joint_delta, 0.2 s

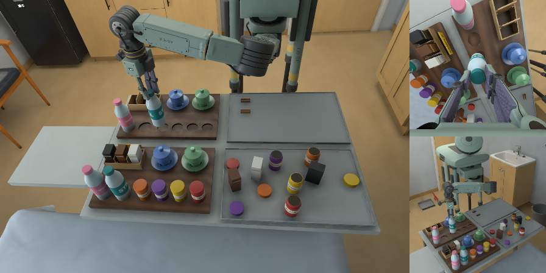R joints 0 114 76 92 65 103 9, 538 -380 218, -1 1 -100, -96 29 1, 29. Torso joints 602. Base. Camera 1206 -3 804, -63 -19 -76, -18 98 -10

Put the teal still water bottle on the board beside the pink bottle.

R572491519438527503587496 B500500500
